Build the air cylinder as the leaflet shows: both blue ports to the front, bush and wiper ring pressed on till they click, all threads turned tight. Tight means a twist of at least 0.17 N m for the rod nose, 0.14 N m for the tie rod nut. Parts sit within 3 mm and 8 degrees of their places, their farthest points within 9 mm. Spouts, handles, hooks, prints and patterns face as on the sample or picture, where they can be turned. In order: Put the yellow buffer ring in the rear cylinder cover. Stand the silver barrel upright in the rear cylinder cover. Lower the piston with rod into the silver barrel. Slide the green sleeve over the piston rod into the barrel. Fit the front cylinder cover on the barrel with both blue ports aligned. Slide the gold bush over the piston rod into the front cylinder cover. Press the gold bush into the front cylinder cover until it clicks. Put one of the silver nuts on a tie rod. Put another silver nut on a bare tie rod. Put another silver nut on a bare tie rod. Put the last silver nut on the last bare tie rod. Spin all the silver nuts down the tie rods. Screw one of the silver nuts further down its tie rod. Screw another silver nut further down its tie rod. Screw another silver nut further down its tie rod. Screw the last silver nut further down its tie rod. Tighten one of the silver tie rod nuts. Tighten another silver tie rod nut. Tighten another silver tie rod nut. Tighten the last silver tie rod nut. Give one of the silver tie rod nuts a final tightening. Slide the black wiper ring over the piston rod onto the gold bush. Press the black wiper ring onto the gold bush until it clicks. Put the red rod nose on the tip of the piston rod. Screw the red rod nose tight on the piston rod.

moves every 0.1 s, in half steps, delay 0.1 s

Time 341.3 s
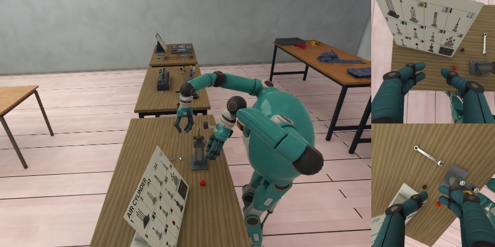C530 R489666524488599495581513557021t500481646i512519647m488518647e541617587 L517646445458591500499500600030t500524646i512477647m488477647e593623400

R505500518504450508500
R502500513503466505500
hold
hold
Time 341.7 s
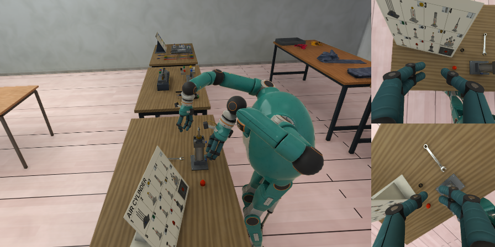C530 R489666527485599493561515578021t500481646i512519647m488518647e540617592 L517646445458591500499500600030t500524646i512477647m488477647e593623400

hold
R503500509504476501500
R504498520509450505500
R503498524510440507500
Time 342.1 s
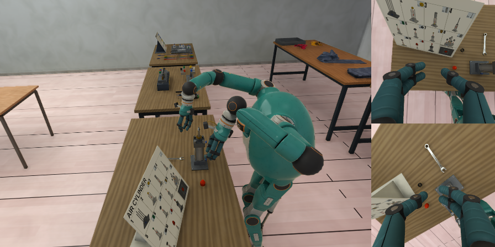C530 R490666528485599493555514583021t500481646i512519647m488518647e540617593 L517646444458591500499500600030t500524646i512477647m488477647e593623400

R504500522509440505500
R502500521510440501500
R502500521512438502500
R503498524513440500500
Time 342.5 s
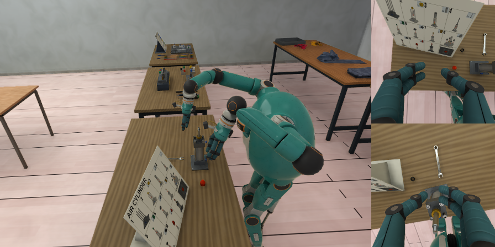C530 R490666533484598493512509599021t500481646i512519647m488518647e540618599 L517646445458591500499500600030t500524646i512477647m488477647e593623400

R503498524513440498500
R502500521511442497500
R502500520510446495500
R502498515508456496500
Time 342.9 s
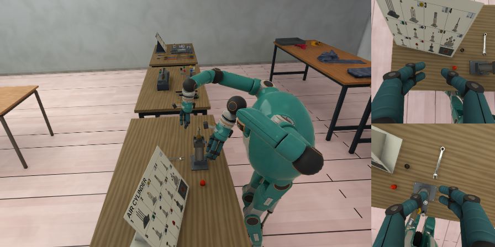C530 R491665538486599495467500594021t500481646i512519647m488518647e540619602 L517646445458591500499500600030t500524646i512477647m488477647e593623400

R501498511505468497500
R501500509505476497500
R503502505505482497500
R503504503503484499500
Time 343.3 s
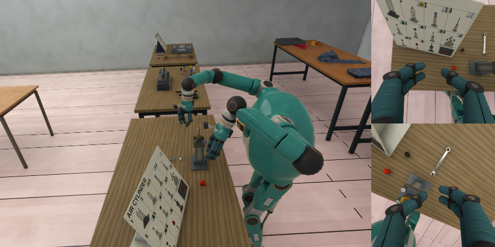C530 R491665541490599496443497582021t500481646i512519647m488518647e540619603 L517646445458591500499500600030t500524646i512477647m488477647e593623400

R504504501503482499500
R504504501503480497500
R506504500504478495500
R509508497504466495500
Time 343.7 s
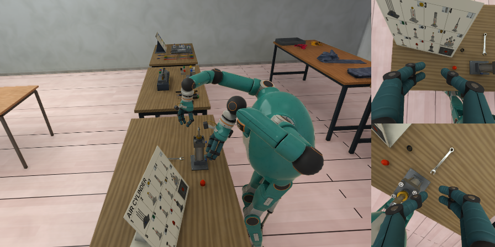C530 R492666541492600497432496573021t500481646i512519647m488518647e540620603 L517646445458591500499500600030t500524646i512477647m488477647e593623400

R512508495506454495500
R512510495506446494500
R510508495506442494500
R511510493504440495500
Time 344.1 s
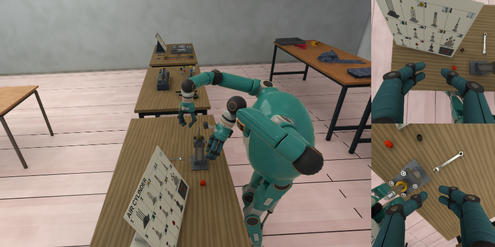C530 R495668541496600499412497548021t500481646i512519647m488518647e539621601 L517646445458591500499500600030t500524646i512477647m488477647e593623400

R511510493504440495500
R513510493503440497500
R513510493501438498500
R513510493501438498500
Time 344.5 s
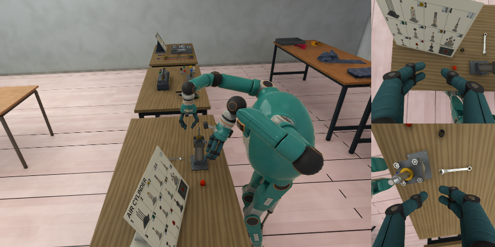C530 R497670539499600501400499504021t500481646i512519647m488518647e539623600 L517646445458591500499500600030t500524646i512477647m488477647e593623400

R513510492501438498500
R514512490501438498500
R514512490501438498500
R514512490501440498500
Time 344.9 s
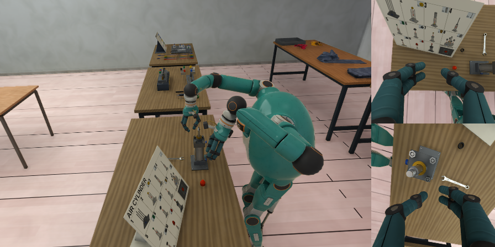C530 R500672537500600500410500457021t500481646i512519647m488518647e538625601 L517646445458591500499500600030t500524646i512477647m488477647e593623400

R516512490501442498500
R513510492500452500500
R508508494500462500500
R503504497500480500500
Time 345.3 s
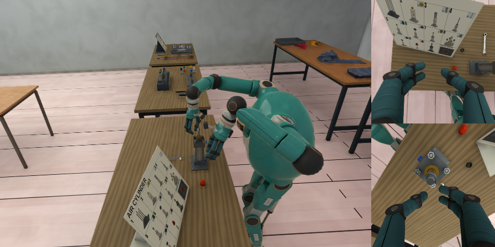C530 R503675535500600500435500424021t500481646i512519647m488518647e538627601 L517646445458591500499500600030t500524646i512477647m488477647e593623400

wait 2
R500500500500500500500
hold
R500502500
R502516501
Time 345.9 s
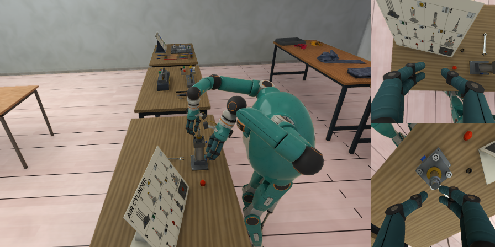C530 R504675535500600500442500418021t500481646i512519647m488518647e538628600 L517646445458591500499500600030t500524646i512477647m488477647e593623400

R502530501501498498500
R501536503
R499532502
R500520500
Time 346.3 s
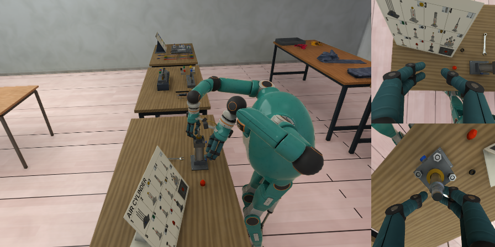C530 R504682535500600500443501418021t500481646i512519647m488518647e537632601 L517646445458591500499500600030t500524646i512477647m488477647e593623400

hold
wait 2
Rt500505500i500495500m500495500
R498498499
Rt500505500i500495500m500495500
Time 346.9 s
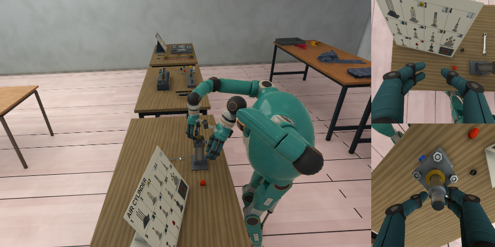C530 R504683535500600500443500418020t500481646i512518647m488518647e537632601 L517646445458591500499500600030t500524646i512477647m488477647e593623400

R500500500t500505500i500495500m500495500
Rt500505500i500495500m500495500
Rt500501500i500495500m500495500
Ri500499500m500494500
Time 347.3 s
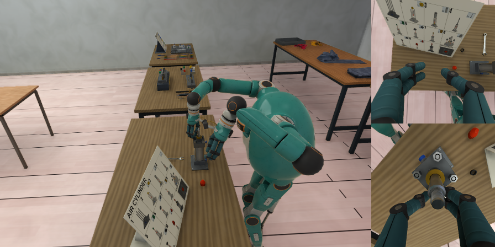C530 R504683535500600500443501418008t500487646i512513647m488511647e537632601 L517646445458591500499500600030t500524646i512477647m488477647e593623400

Rt500499499i500500499m500494500
Rt500508497i500493497m500496498
Rt500521490i500483493m500488493
Rt500531482i500475488m500481488
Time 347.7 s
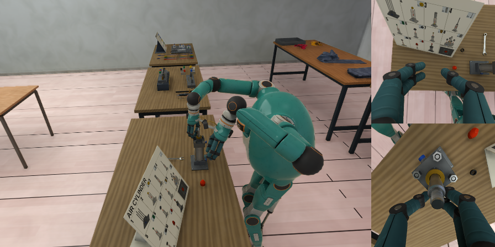C530 R504683535500600500443500418005t500487645i512512647m488505647e537632601 L517646445458591500499500600030t500524646i512477647m488477647e593623400

Rt500525486i500478490m500486492
Rt500524486i500476489
R499498497500502500500t500526484i500473487m500490495
R499498497499516502500t500529481i500471485m500488493
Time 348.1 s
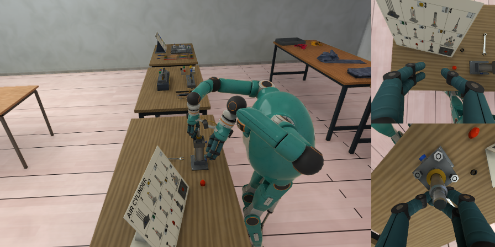C530 R504683535500600500443501418000t500491645i512512647m488497641e537632601 L517645445458591500499500600030t500524646i512477647m488477647e593623400

R501498498499530502500
R501498498499536502500
R501500498499538502500i500471484
R500498500500538500500
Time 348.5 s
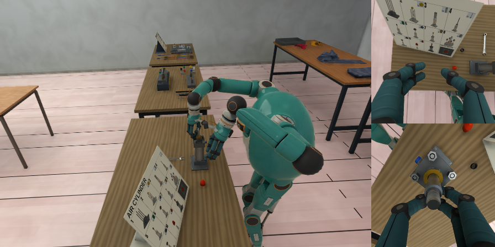C530 R504683535500600500429500429000t500491644i512512647m488495641e537632602 L517645445458591500499500600030t500524646i512477647m488477647e593623400

R500498500500536500500
R501500498500536500500
R500498500499536502500
R500498500499528502500
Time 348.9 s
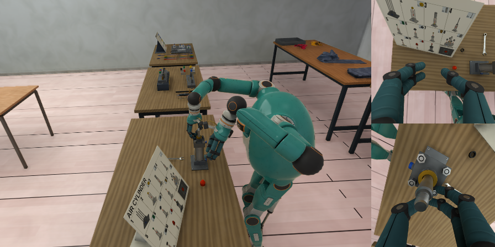C530 R505683535500600500413500451000t500491644i512512647m488495641e537632602 L517646445458591500499500600030t500524646i512477647m488477647e593623400

R498500499500520500500
R496500501500514500500
R495498503500514500500
R491498508502514501500t500528481i500476487
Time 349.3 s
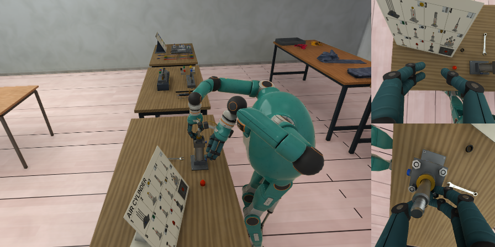C530 R506683534500600499406500465000t500493643i512508645m488494640e537632602 L517646444458591500499500600030t500524646i512477647m488477647e593623400

R491498508501514503500
R491498508499524502500
R491498508499534502500
R491500508500538500500
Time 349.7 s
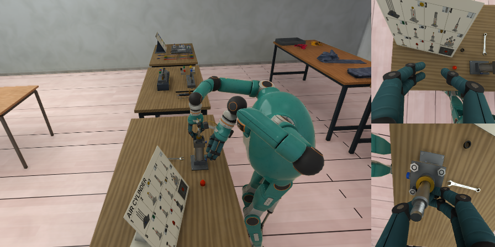C530 R506683534500600500403500477000t500494643i512502643m488494640e537631602 L517646444458591500499500600030t500524646i512477647m488477647e593623400

R491500510500536500500
R493500510501528503500
R493500510501520503500
R490500512502516501500
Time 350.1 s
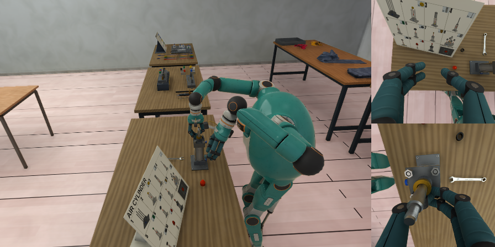C530 R506683534500600499400500500000t500495642i512501643m488494640e538631602 L517646444458591500499500600030t500524646i512477647m488477647e593623400

R497502501500496500500t500525484i500483490
hold
Ri500482489m500489494
hold
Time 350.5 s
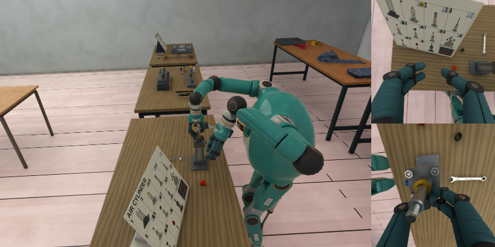C530 R506683534500600498400500501000t500500640i512501644m488495640e538631603 L517646445458591500499500600030t500524646i512477647m488477647e593623400

hold
R499504502t500511494i500489494m500493497
R499502502t500501500i500499500m500499500
Rt500498500i500501500m500501500
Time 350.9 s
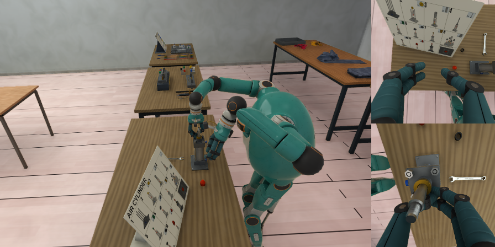C530 R506683534500600499400500501000t500500640i512502644m488495641e538631602 L517646445458591500499500600030t500524646i512477647m488477647e593623400

Rt500497500i500503500m500502500
Rt500497500i500505500m500503500
Rt500491501i500511501m500511502
Rt500487504i500518503m500517505
Rt500484505i500521504m500519506
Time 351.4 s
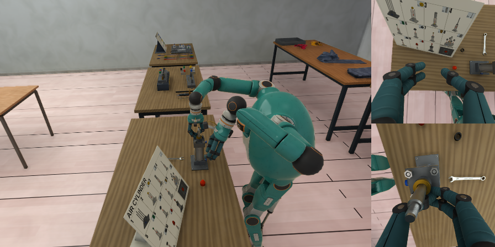C530 R506682534500600499400500501000t500498639i512503643m488497640e538631602 L517646444458591500499500600030t500524646i512477647m488477647e593623400

Rt500483506i500524505m500520507
Rt500484505i500520504m500517506
Rt500490503i500506502m500512504
Rt500493502i500495500m500504501
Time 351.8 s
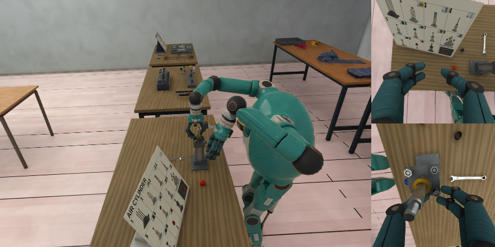C530 R506683534500600499400500501020t500483644i512525647m488516646e538631603 L517646445458591500499500600030t500524646i512477647m488477647e593623400

R498498499500494500500i500492499
R493500502502470501500t500498501i500493499m500499500
R489502503503444499500t500500501m500499500
R491502503503432499500t500503500
